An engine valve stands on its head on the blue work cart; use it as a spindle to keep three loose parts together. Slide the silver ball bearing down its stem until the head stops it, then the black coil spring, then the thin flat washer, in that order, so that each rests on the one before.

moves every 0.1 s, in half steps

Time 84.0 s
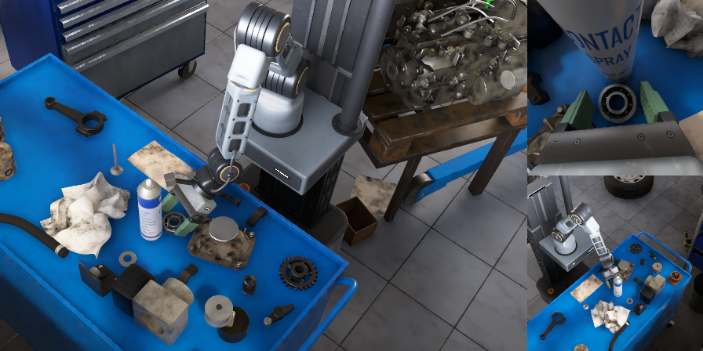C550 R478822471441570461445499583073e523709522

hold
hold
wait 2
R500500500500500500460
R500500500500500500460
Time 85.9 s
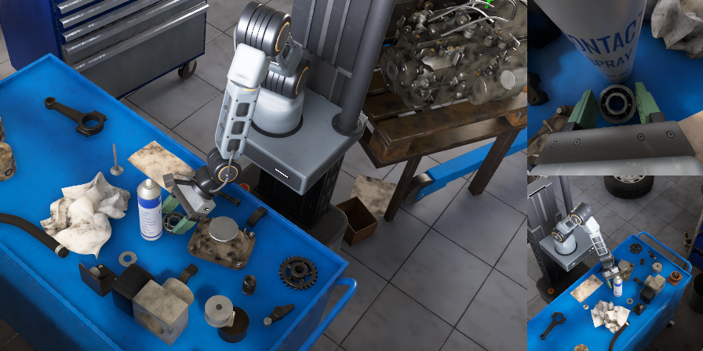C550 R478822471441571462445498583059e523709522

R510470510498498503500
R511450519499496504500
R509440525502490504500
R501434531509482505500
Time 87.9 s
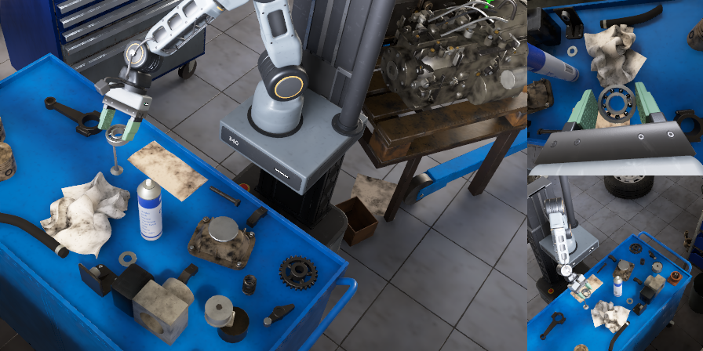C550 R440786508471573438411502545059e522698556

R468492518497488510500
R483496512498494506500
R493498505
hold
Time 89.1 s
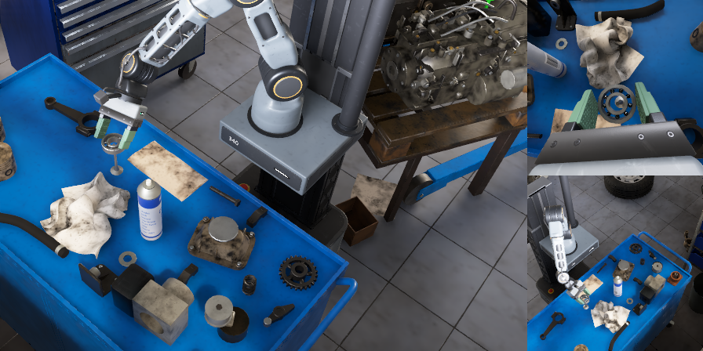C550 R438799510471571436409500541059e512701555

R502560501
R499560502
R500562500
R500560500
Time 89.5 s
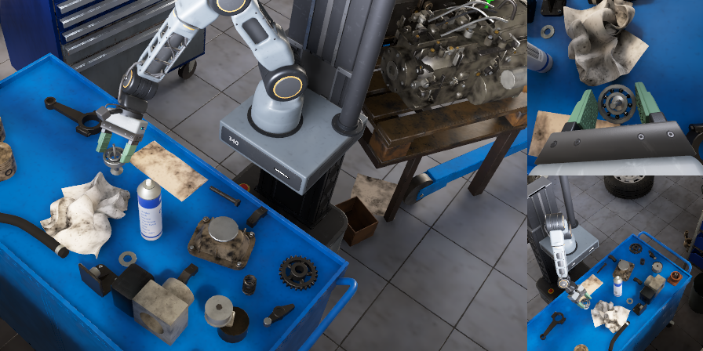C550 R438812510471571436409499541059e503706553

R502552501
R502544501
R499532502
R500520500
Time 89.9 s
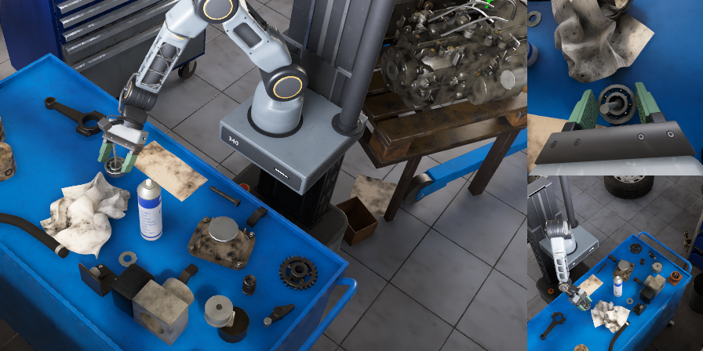C550 R438820510471571436409499541059e496711552

R500510500
hold
R500502500501500498500
hold
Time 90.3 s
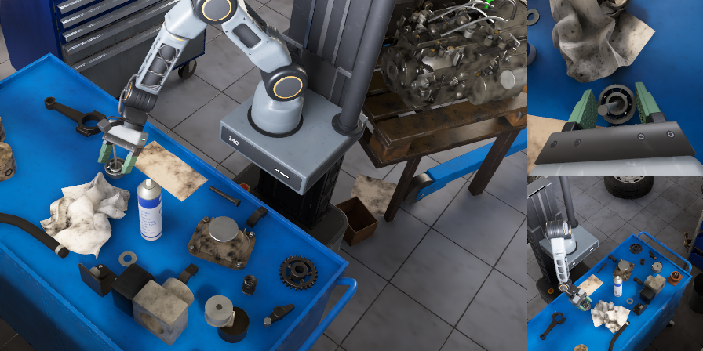C550 R438821510471571436409500541059e495712551

hold
R500500500500500500500
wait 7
R500500500500500500514
hold
hold
hold
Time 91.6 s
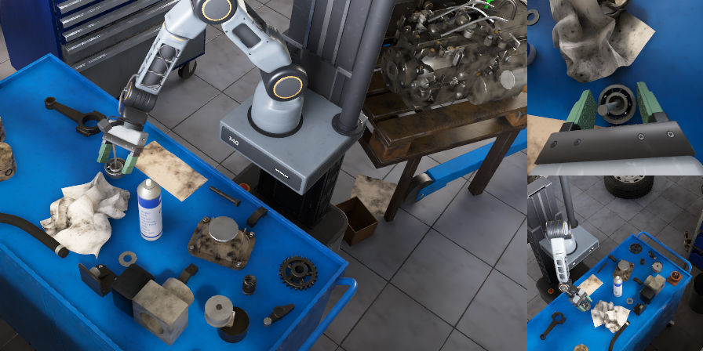C550 R438821510471571436409500541067e495712551

hold
hold
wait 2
R500482500
R502460501502498501500
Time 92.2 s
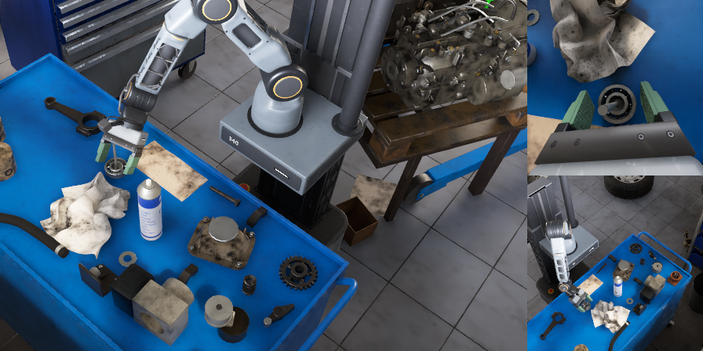C550 R438821510471571436409500541073e496711552

R503430500503496500500
R505410497501494498474
R512396492500492500500
R521392489502490501500
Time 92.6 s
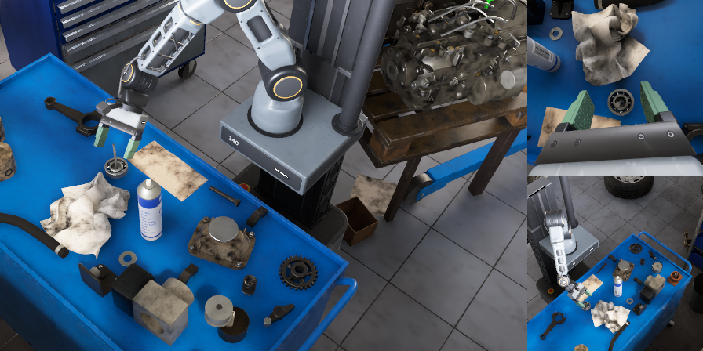C550 R439805509473572436408499538073e508703554

R536396480503486500500
R552404473503484500500
R571426462504482498500
R586450456504480498500
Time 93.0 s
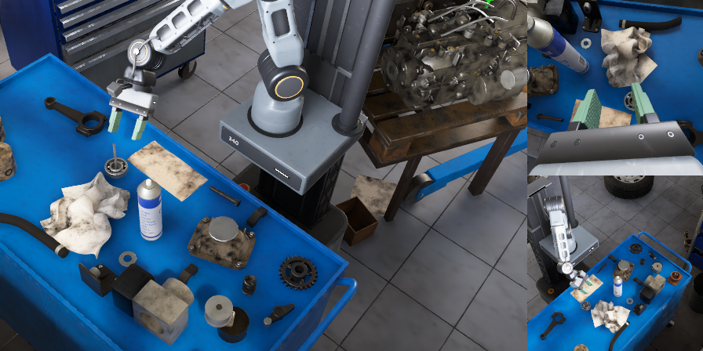C550 R447784505479573435404498529049e526697557

R595478450504478498500
R602498448503478500500
R603514444503480500500
R602520443503480500500
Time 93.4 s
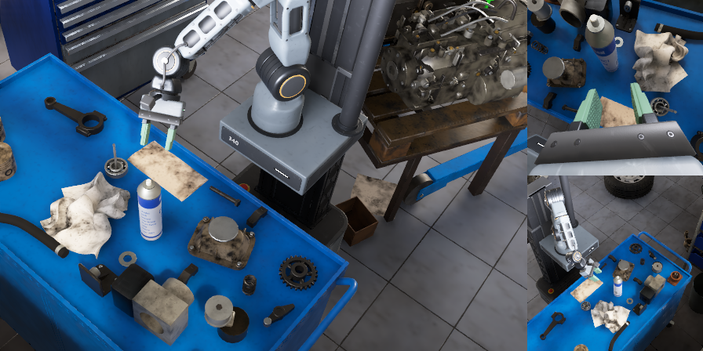C550 R470780493490576435401497513047e537695559

R597524439504480498500
R592524435504480498500
R589524430504480498500
R586524427503480500500
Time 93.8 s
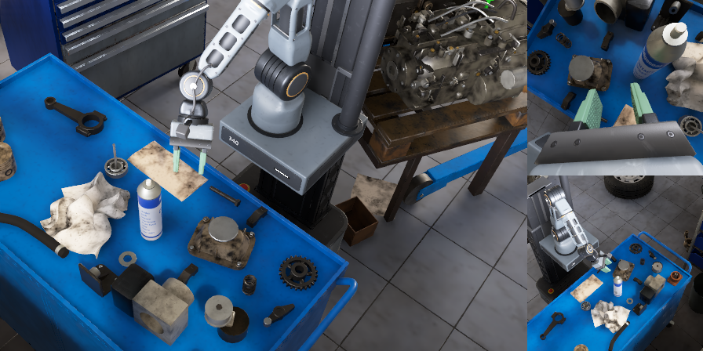C550 R490785479499578437400498498047e539695558

R580524421503480500500
R577524416504480498500
R572524412504480498500
R566522410503480500500
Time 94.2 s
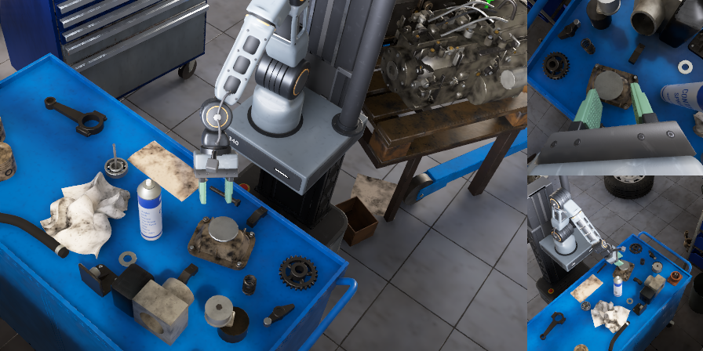C550 R506790462508580440401498484047e535696549

R562522406503480500500
R561524403503482500500
R560524402503482500500
R559522404504482498500
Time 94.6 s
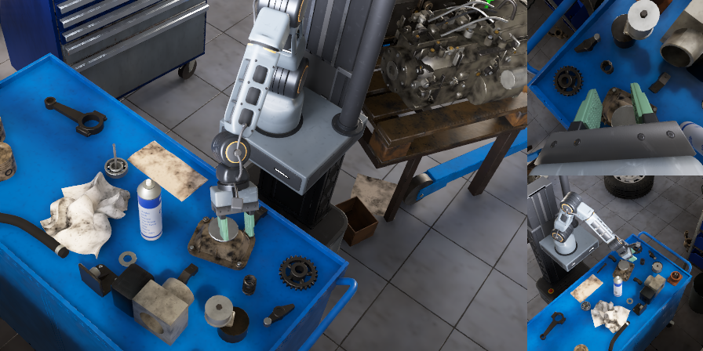C550 R519795443516581444404499471047e533701534

R555528408502482497500
R549534416501484498500
R529540447500490500500
R511540476500496500500
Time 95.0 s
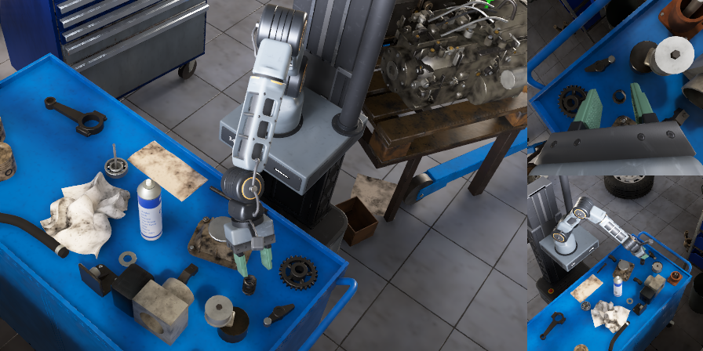C550 R529800428522582448408500461047e533708519

R501528496
hold
hold
hold
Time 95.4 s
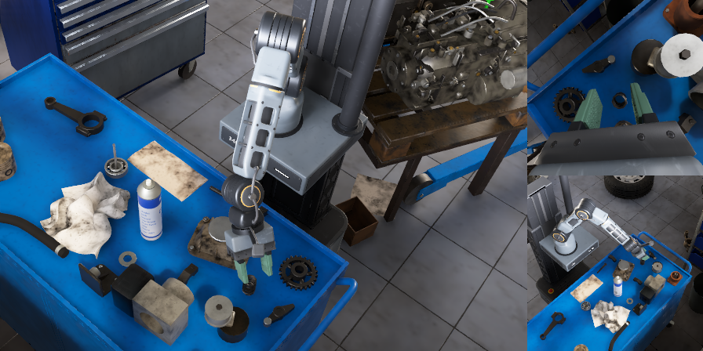C550 R529805426523582448408500460047e532710517

hold
R499512502
R499526502
R499540502
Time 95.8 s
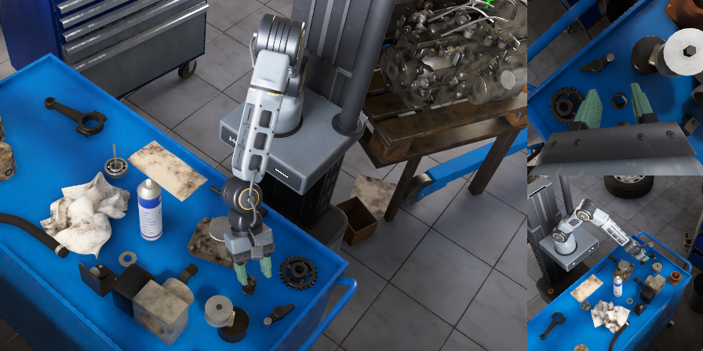C550 R529808426523582448408500460047e532711516

R499548502
R499548502
R499544502
R499534502
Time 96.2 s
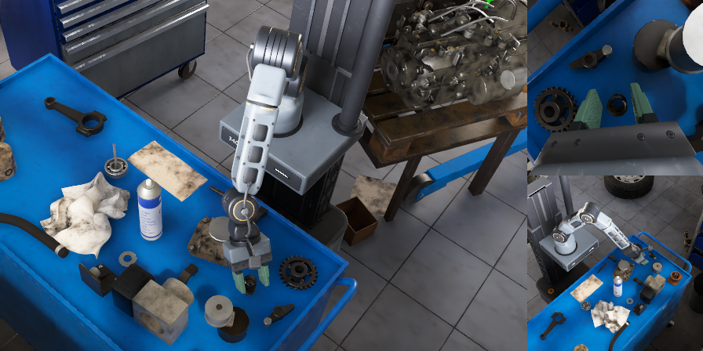C550 R529818427523582448408500460047e531715511

R500524500
R500512500
hold
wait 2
R500500500500500500460
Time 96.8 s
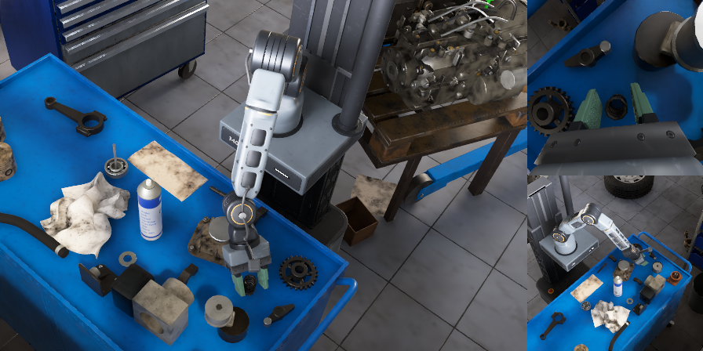C550 R529820427523582448408500460047e530716509

R500498500500500500460
R500500500500500500460
R500500500500500500460
R500500500500500500465
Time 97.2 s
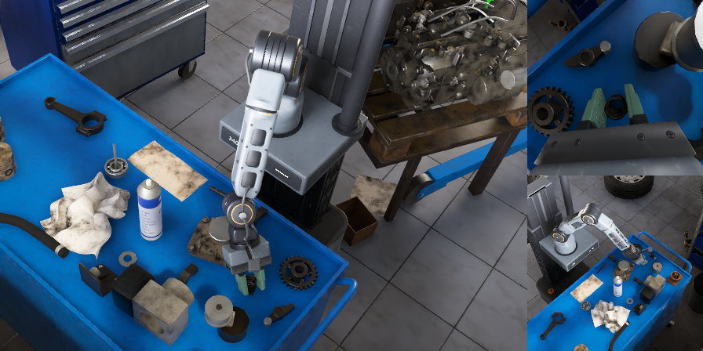C550 R529820427523582448408500460030e530716509

hold
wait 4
R500482500
R499462502
R495436509500504500500
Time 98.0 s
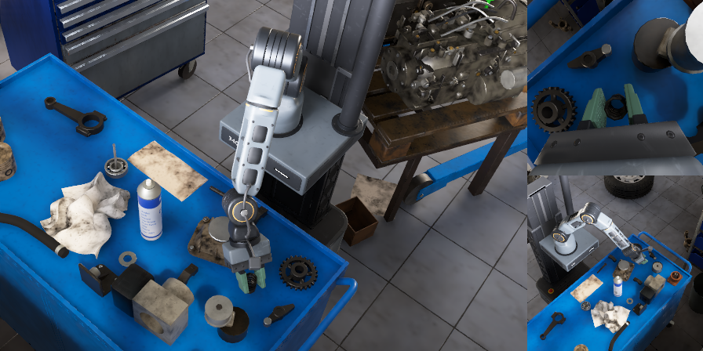C550 R529818427523582447408500460030e531714511

R489418517500508500500
R477412533500512500500
R465418551500514500500
R455430566500518500500
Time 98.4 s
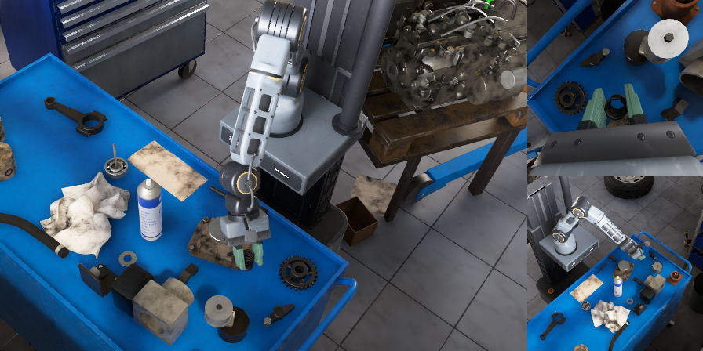C550 R524800433518582446405500468030e532705525

R449444577500520500500
R444458583500522500500
R440466585500522500500
R439474587503522500500
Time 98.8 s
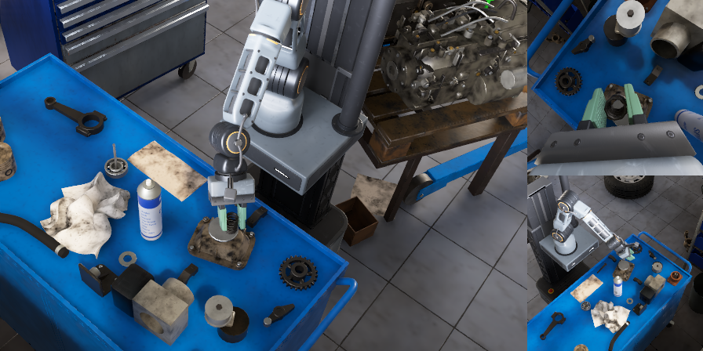C550 R515790448511582443402500481030e534698542

R436478584503522500500
R430482582502522501500
R424486580500524500500
R419490576500524500500
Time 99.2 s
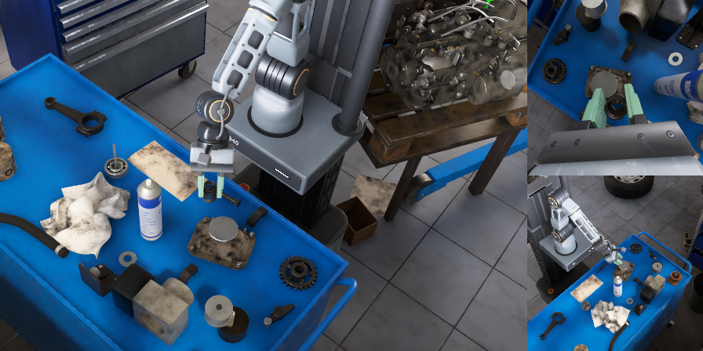C550 R501785465502582443400500496030e538695555

R417494572502524501500
R411498570502524501500
R407500566500524500500
R405502562500524500500
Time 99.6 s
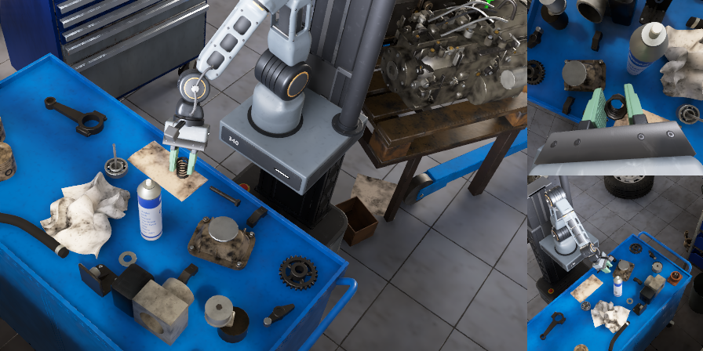C550 R481784482491582443401501516030e538695558

R404506560502524501500
R403508558502524501500
R400510556502524501500
R398512552502522501500
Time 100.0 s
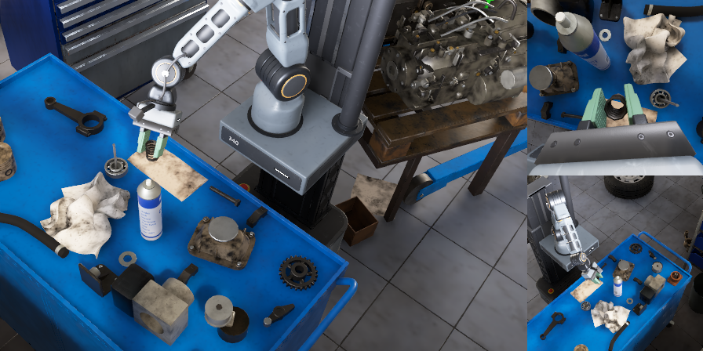C550 R464785493483582445405500530030e532696556

R400512549500522500500
R402512547499522502500
R410512543500520503500
R428510533502516501500
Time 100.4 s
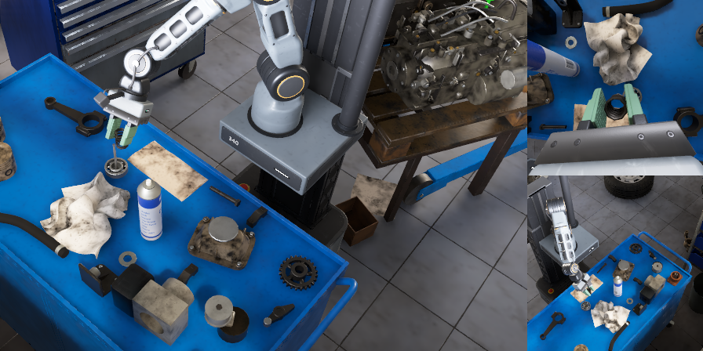C550 R442787504474582449411500546030e521698554

R450508521500512500500
R474504510
hold
hold
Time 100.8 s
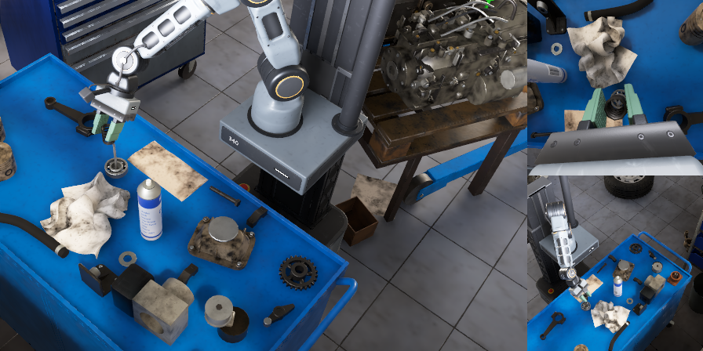C550 R435788507471582451414500550030e517700554

hold
hold
R507516508
R512532514
R510550513
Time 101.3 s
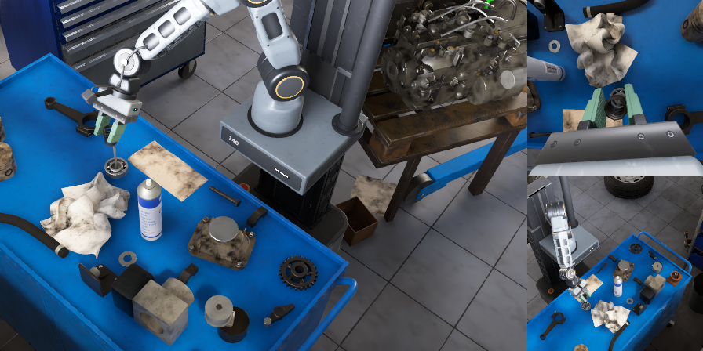C550 R436792508471582450414500550030e516700554

R505562507
R500572503
R499572502
R500566503
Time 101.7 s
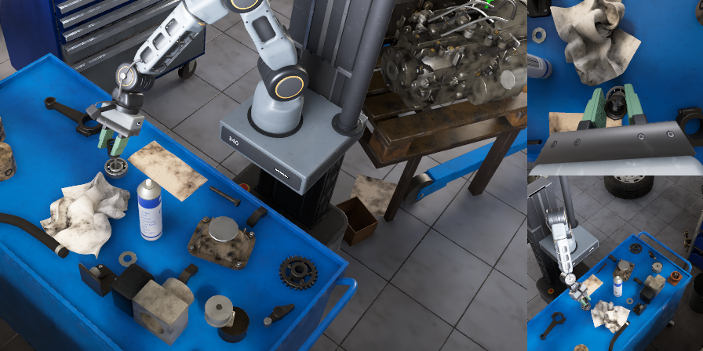C550 R437804509471582450414500550030e508704552

R502556501
R500542500
R500526500
R500512500
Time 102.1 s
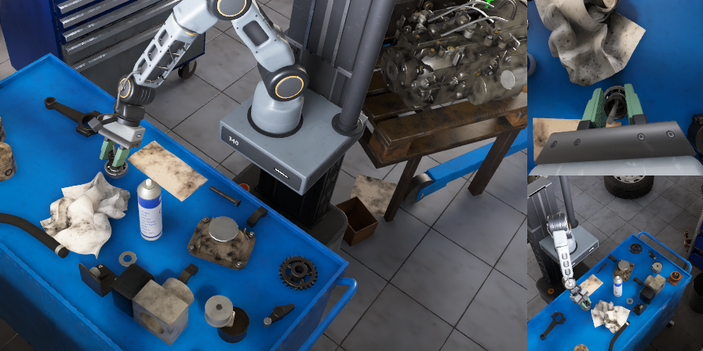C550 R437815509471582450414500550030e502707550

hold
hold
R500500500
hold
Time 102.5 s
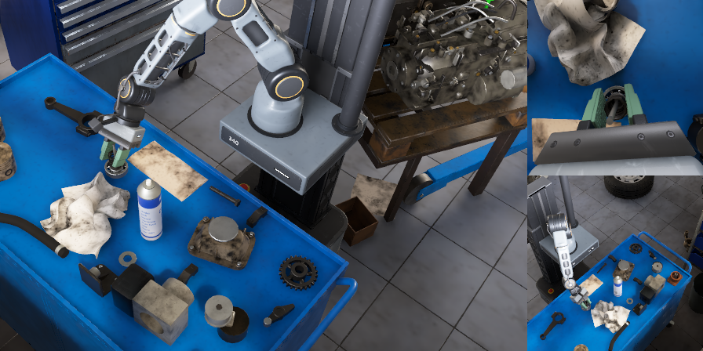C550 R437815509471582450413500550030e502707550

hold
hold
R500500500500500500517
hold
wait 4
